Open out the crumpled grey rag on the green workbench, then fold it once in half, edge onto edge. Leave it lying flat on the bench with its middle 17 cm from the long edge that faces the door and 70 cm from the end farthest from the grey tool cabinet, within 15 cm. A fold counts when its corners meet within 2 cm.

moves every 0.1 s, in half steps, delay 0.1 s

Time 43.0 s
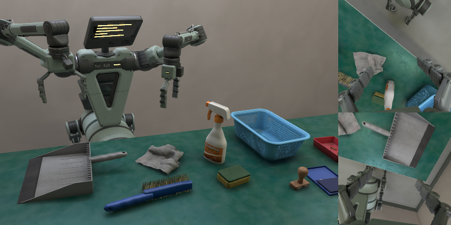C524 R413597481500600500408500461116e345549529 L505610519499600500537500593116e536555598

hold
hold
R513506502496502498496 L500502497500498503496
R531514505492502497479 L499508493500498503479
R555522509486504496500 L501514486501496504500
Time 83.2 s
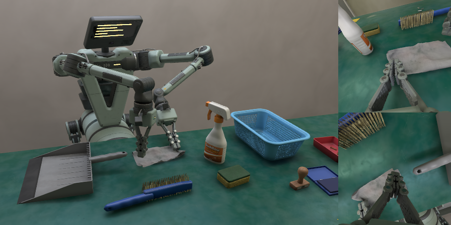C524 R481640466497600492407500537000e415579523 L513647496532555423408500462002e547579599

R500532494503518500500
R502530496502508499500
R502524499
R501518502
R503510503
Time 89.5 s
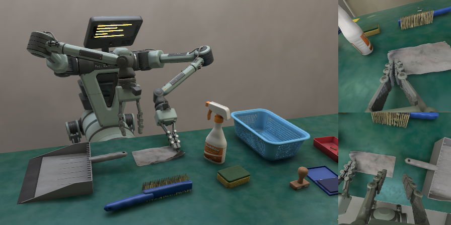C524 R470622481512595472405503470048e383557520 L513647496532555423408500462002e547579599

R490486488
R496498495499500498500
hold
hold
R493494495497500500500 L497498500
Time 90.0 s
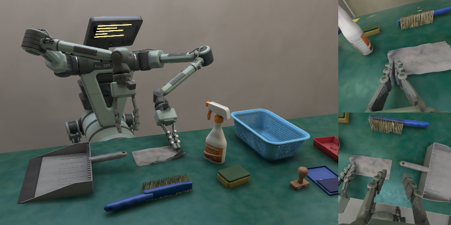C524 R468619479514594468405504470048e378555520 L513647496532555423408500462002e547579599

R481486490495500497500 L494490500
R466474482492500494500 L492472497
R452466475488500492495 L489456496
R446462470488500492500 L484448493
R444462469488500492485 L478442487
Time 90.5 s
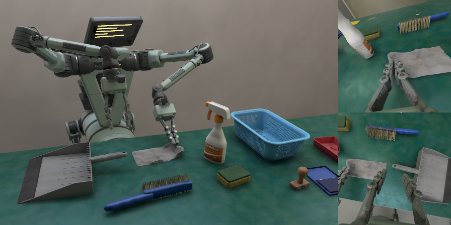C524 R459613474519590461405506469048e368553521 L511640495531556423407500462002e546576600

R443464464491500492500e435496513 L472440482e477458485
R443468464491500492476 L465436480
R446470464491498492500 L465434477
R452474465492498494500 L466434476
R459478464492498494500 L470430473500502500500
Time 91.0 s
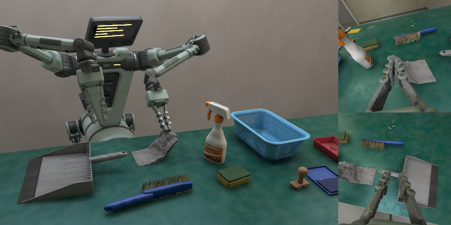C524 R444603464526584453406511468024e351554524 L502623490531556423407500462002e540566596

R466482466490498495500 L473426471500504500500
R471486469492498497500 L478424468
R475488474492496497500 L486428465497504500500
R482492479 L496434456497506500500e479478491
R488494486496498498500 L509440445496506498500
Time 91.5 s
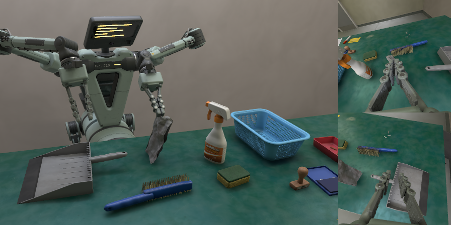C524 R435599456531579448407513464024e341557526 L496603481529556422406500465002e534558593

L519448439494506500500
L526456435493506498500
L531462432493504498500
L533468430493504498500
L530480430492506497500e480512470
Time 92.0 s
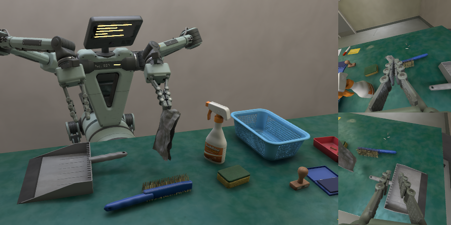C524 R434598454532578447408513463024e340558526 L502589463526552419405499469002e529557588

L533492430492504497500
R499500498 L531498429490504498500
L531502429490504498500
L533502427489504496500
L531504429489504496500
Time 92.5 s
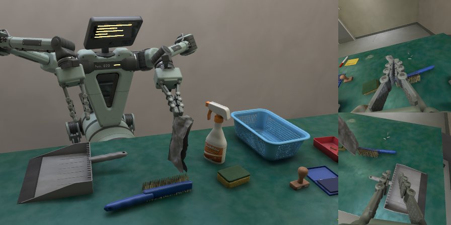C524 R434598454532578447408512463024e340558526 L511587443523546414404499473002e523562578

L529508436490502498500
L526510444490502498500
L521512453492502497500
L517516462492502497500
L514520467490502498500
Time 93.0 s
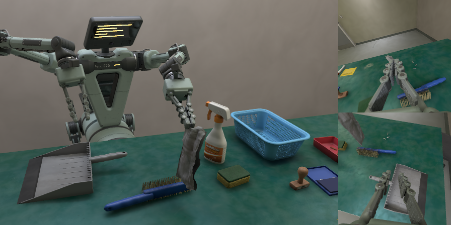C524 R434598454532578447408512463024e340558526 L518589428522538410403500476002e515572567

L514520467492502497500
L512518468493500498500
L512516471494500500500
L510510478494500500500
L507508486496500498500
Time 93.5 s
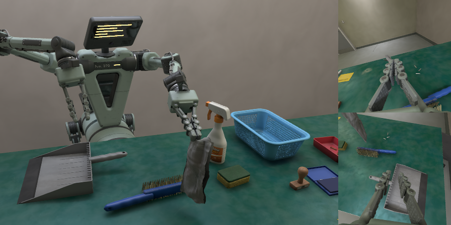C524 R434598454532578447408512463024e340558526 L522594419522532408403499477002e507581561

L502504493
hold
hold
hold
hold
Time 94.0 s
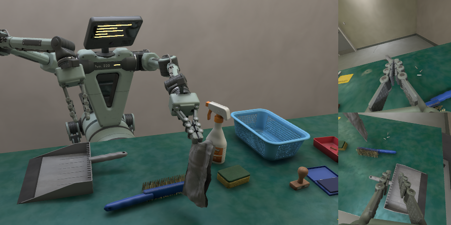C524 R434598454532578447408513463024e340558526 L522594418522531407403500477002e504583559

hold
hold
R500498500
Re503492503
hold
R501500502
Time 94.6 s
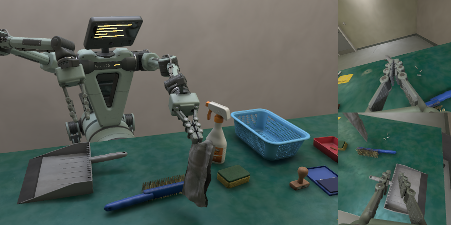C524 R434598454532578447408512463024e340558526 L522594418522531407403500477002e504583559

L500502500
R500512500e500510500 L500510500e500504500
R500526500e500526500 L500524500e500520500
R499536498e500536500 L499534498e500534500
R500530500e500532500 L500532500e500532500
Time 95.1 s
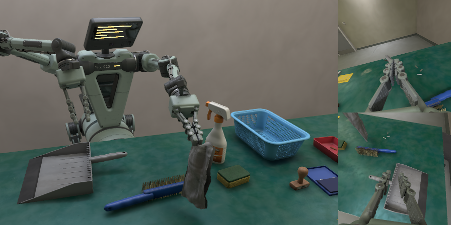C524 R434602454532578447408512463024e340562526 L522598418522531407403500477002e504587559

R500516500e500518500 L500516500e500518500
hold
hold
hold
R500500500
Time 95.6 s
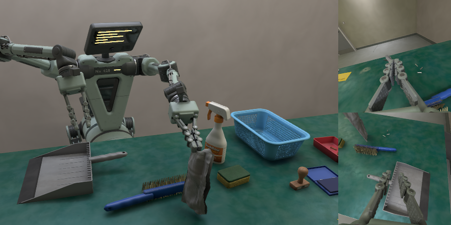C524 R434605454532578447408513463024e340564526 L522601418522531407403500477002e504590559

hold
hold
hold
hold
L503500497497500500500
L508500494492500499500
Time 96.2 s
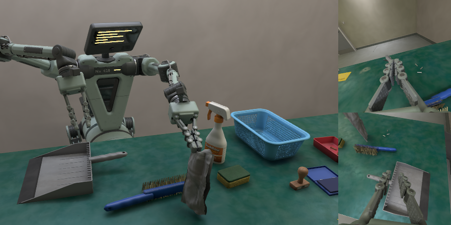C524 R434605454532578447408513463024e340564526 L522601418522531407403500477002e504590559

L514502488486500496500
L520504483482500494500
L518512484482500494500
L518522487485500497500
L515536493492500499500
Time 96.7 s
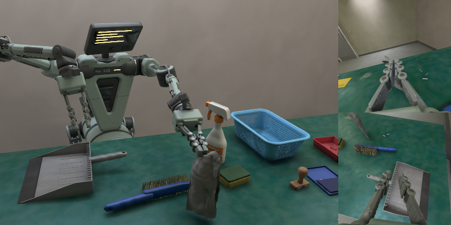C524 R434605454532578447408512463024e340564526 L527604414523516404403500477002e501597557

L514548498496498498500
L518552503499496498500
L522552505501496502500
L526548509501494502500
L528548511503494500500
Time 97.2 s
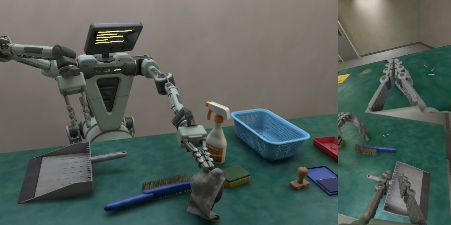C524 R434605454532578447408513463024e340564526 L531616414525515404403500475002e500603557

L532544512503494500500
L532544512503494500500
L539540514503494500500
L541540517503492500500
L540536519501490502500
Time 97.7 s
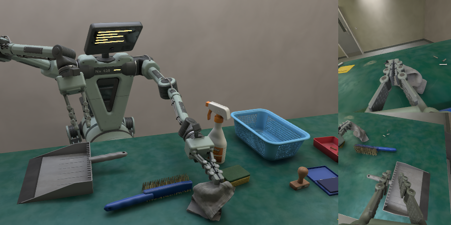C524 R434605454532578447408513463024e340564526 L541628418531517406405500469002e504609558

L540534519504486502500
L541530520504484502500
L537526519504482502500
L529520515503486500500
L516514510503490500500
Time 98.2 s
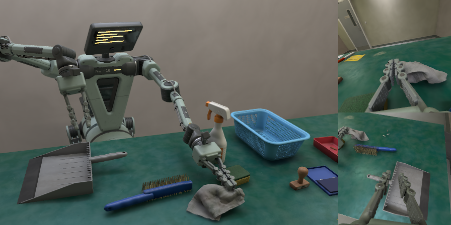C524 R434605454532578447408513463024e340564526 L552637424544520412411500455002e506613559

L511506507
hold
hold
hold
L499492498500502500500
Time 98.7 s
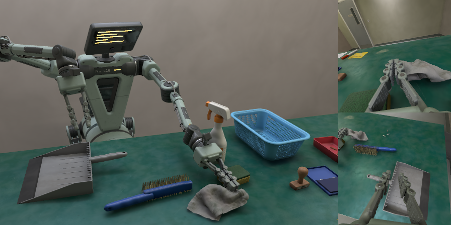C524 R434605454532578447408513463024e340564526 L553638424546521414412500453002e506613559

L495482497
L493468495500506500500
L490456495501508502500
L489448493501508502500
L484448493503510500500
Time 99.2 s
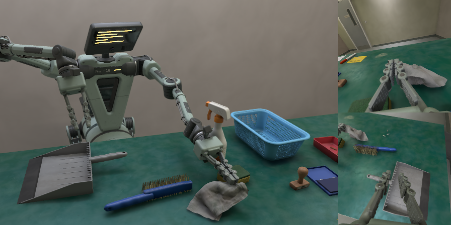C524 R434605454532578447408513463024e340564526 L552630423542522412410500457002e509610560

L479450491503510500500
L475454492503510500500
L467458492503510500500
L464460491504510502500
L463460490503510503500
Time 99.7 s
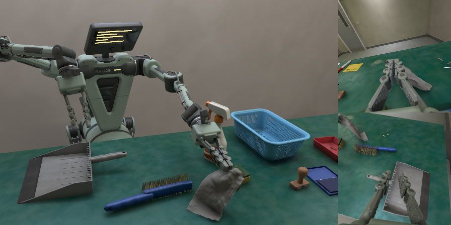C524 R434605454532578447408513463024e340564526 L543616421532525409406500467002e510601561

L461460491503510500500
L461460491503510500500
L458464491504510502500
L457466492503510500500
L455468494503508500500
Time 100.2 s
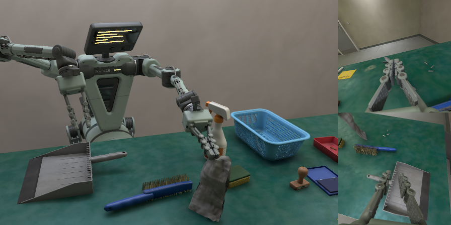C524 R434605454532578447408513463024e340564526 L533606419524528407403500475002e507597560

L452472493503508500500
L449474493503508500500
L452476493503508500500
L449480493501508502500
L449486493501508502500
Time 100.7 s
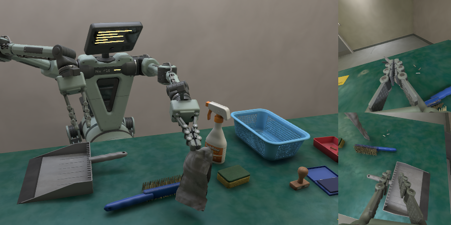C524 R434605454532578447408513463024e340564526 L518598417516531406401500483002e501592558

L454490492500508500500e480488496
L464494494500506500500
L479496497500504500500
L489500499
hold
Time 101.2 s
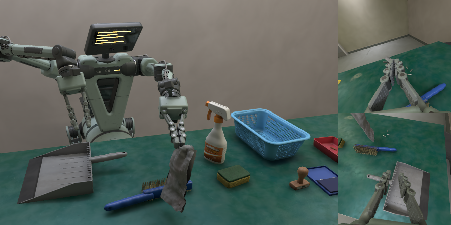C524 R434605454532578447408513463024e340565526 L510597415512531406401500488002e498590557

hold
hold
hold
hold
hold
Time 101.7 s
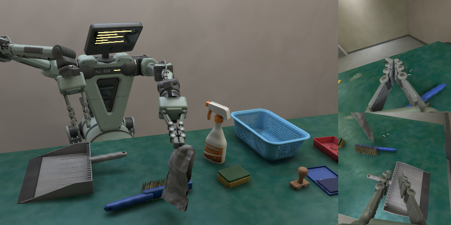C524 R434605454532578447408513463024e340565526 L510597415512531406401500488002e498590557

hold
hold
hold
hold
hold
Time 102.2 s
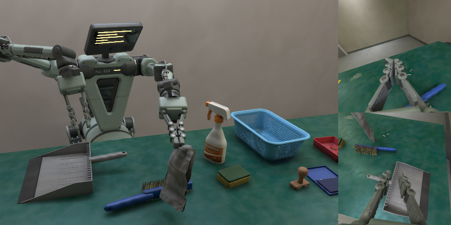C524 R434605454532578447408513463024e340565526 L510597415512531406401500488002e498590557

hold
hold
hold
hold
hold
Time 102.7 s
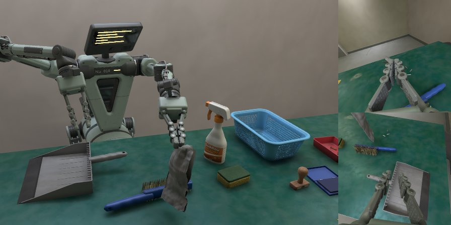C524 R434605454532578447408513463024e340565526 L510597415512531406401500488002e498590557

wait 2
L502502499
L505506496497498500500
L509512495
L512516495496498498500
L515516495494498500500
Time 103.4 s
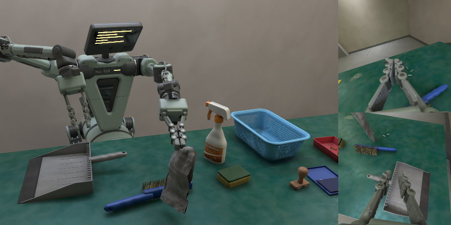C524 R434605454532578447408513463024e340565526 L511599414513530405401500487002e498592557

L519516494494498500500
L519518494494498500500
L517522496496496498500
L521522497497496500500
L524522501497496500500
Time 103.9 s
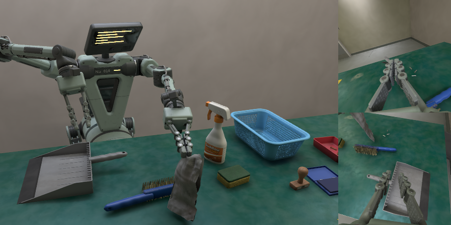C524 R434605454532578447408513463024e340565526 L516604413516525404401500484002e497596556

L527524504500496500500
L528524505500496500500
L528522505500496500500
L528522505500496500500
L531522505500494500500
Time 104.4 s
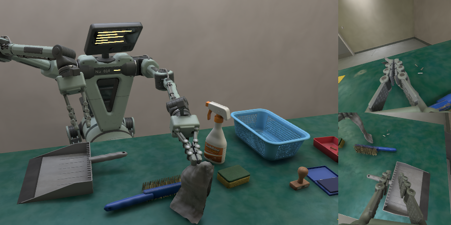C524 R434605454532578447408513463024e340565526 L524610414519524405402500480002e500600557

L532522507
L532520507500496500500
L531520508500494500500
L528522508500494500500
L528524508500494500500
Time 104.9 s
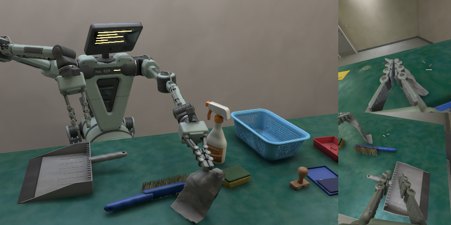C524 R434605454532578447408513463024e340565526 L532616416523524406403500476002e502602557

L531524508500494500500
L528524508500496500500
L526522506500496500500
L524520506500494500500
L518516506
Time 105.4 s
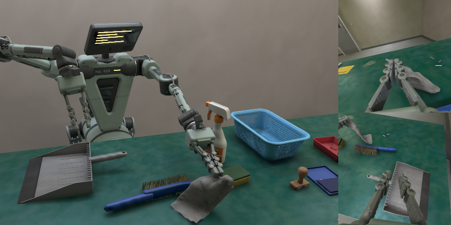C524 R434605454532578447408513463024e340565526 L540622418528524407404500471002e504605558

L511510504
L505504503500498500500
hold
hold
hold
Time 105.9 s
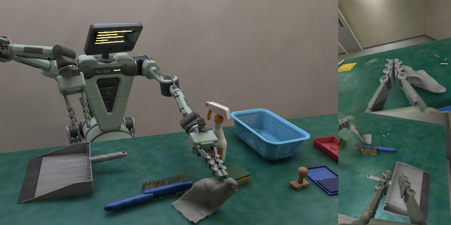C524 R434605454532578447408513463024e340565526 L542625419530524408405500469002e506606559

hold
L506504500
L511508504500496500500
L516516507500492500500
L523520509499490498500
L528524511499488498500
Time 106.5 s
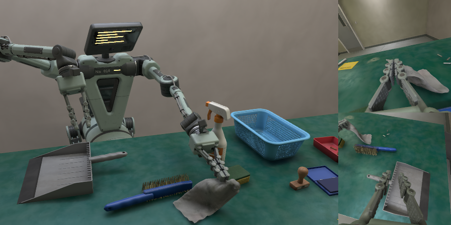C524 R434605454532578447408513463024e340565526 L545627420534524409406500465002e506607559

L530526514499488498500
L529526515500486500500
L529526515498486501500
L527524516500484500500
L528526518500482500500
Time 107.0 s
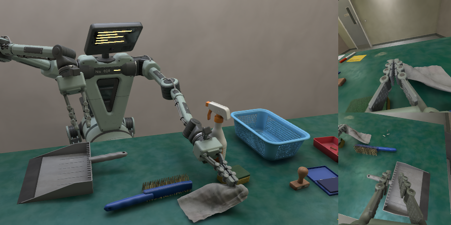C524 R434605454532578447408513463024e340565526 L553634424545523414411500453002e507611559

L526524518500484500500
L523522517500486500500
L519516516500488500500
L512512511500492500500
L507506505
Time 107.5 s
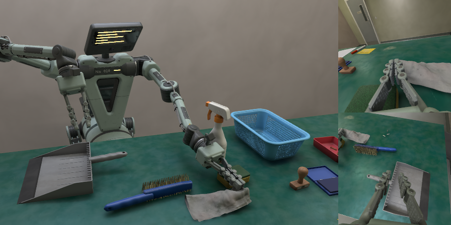C524 R434605454532578447408513463024e340565526 L559639428556523420418500443002e506613559

L504502502500498500500
L500500500
hold
hold
L500500500500500500522
hold
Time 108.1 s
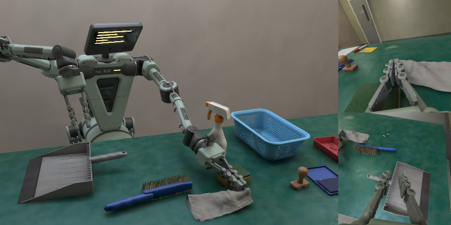C524 R434605454532578447408513463024e340565526 L560640429557523421419500441002e506614559

hold
hold
hold
hold
hold
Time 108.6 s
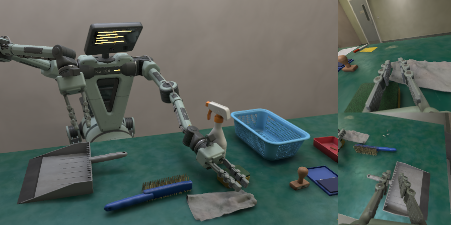C524 R434605454532578447408513463024e340565526 L560640429557523421419500441024e506614559

L497498503
L494494505501500502500
L492488512504502502500e544468518
L486482514505504503500
L480482517508506506500
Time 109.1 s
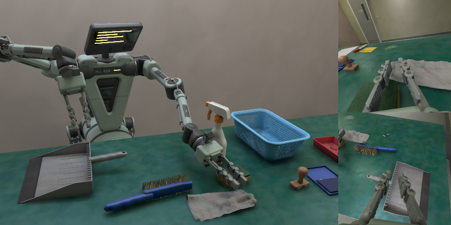C524 R434605454532578447408513463024e340565526 L558638431556524421419500442024e511610562

L472486516511508507500
L465490514511512507500
L456494514512516508507
L454498513515518508500
L454502513516516507519
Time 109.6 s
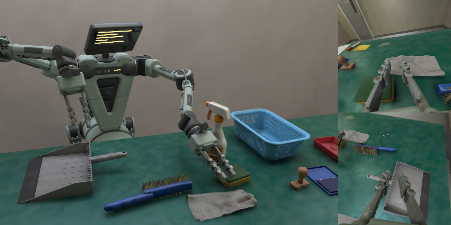C524 R434605454532578447408513463024e340565526 L547635435544538418412500453025e524600569

L455508515515514508500
L460510515515514508512
L471506512512510505500
L480504507508506503500
hold
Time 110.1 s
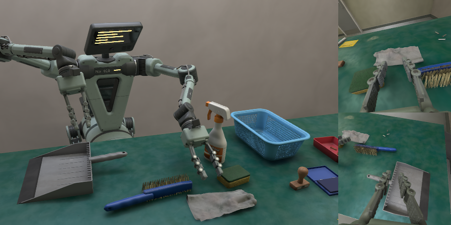C524 R434605454532578447408513463024e340564526 L538637439533549419408500462045e527597572

L500502500
hold
hold
L500506500
L502514499
L500526497
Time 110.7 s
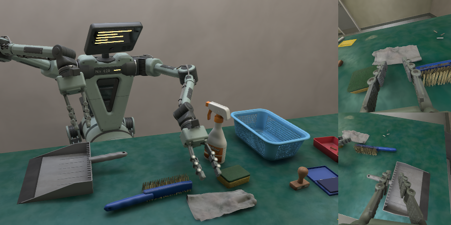C524 R434605454532578447408513463024e340564526 L538638439533550420407500462045e527597572

L502532496497500500500
L502532493
L502528493
L502522493
L503514492
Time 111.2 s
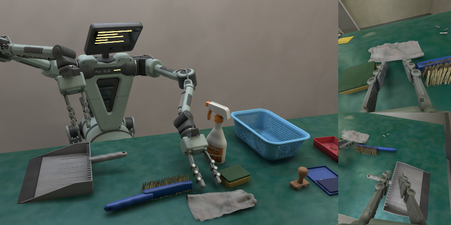C524 R434605454532578447408513463024e340564526 L538646437533549419407500462045e525602570

L502508490499500498500
L505504490
L505504490
L505504488
L504504489
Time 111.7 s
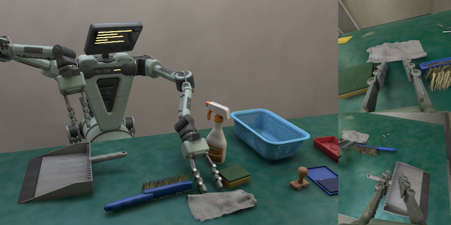C524 R434605455532578447408512463024e340564526 L539647435533548419407500462045e522604568

L505504490
L507504489499500498500
L504504486
L504504489
L506504492
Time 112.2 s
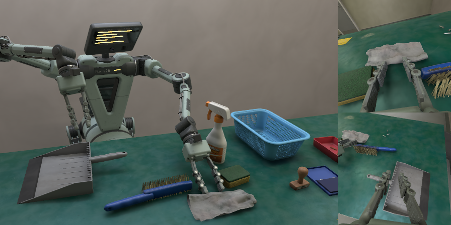C524 R434605455532578447408513463024e340564526 L540647432533547418407500463045e519605566

L505504493
L502504493
L502504496
hold
hold
